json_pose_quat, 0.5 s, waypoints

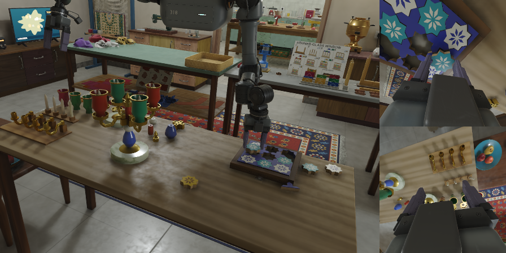R 404 -473 357, 31 -3 -95, -19 -98 -3, 94. L 342 387 61, 0 0 -100, 27 -96 0, 57. Base. Camera 1406 461 605, -86 -28 -42, -33 94 6
{"right": {"position": [0.404, -0.473, 0.357], "rotation": [0.001, 0.983, -0.096, 0.157], "gripper": 0.094}, "left": {"position": [0.342, 0.387, 0.061], "rotation": [0.002, -0.991, -0.136, 0.001], "gripper": 0.057}, "base": [0.000, 0.000, 0.000]}

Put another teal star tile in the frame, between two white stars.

{"right": {"position": [0.404, -0.473, 0.358]}, "left": {"position": [0.342, 0.388, 0.051], "rotation": [0.002, -0.990, -0.138, 0.001], "gripper": 0.052}}
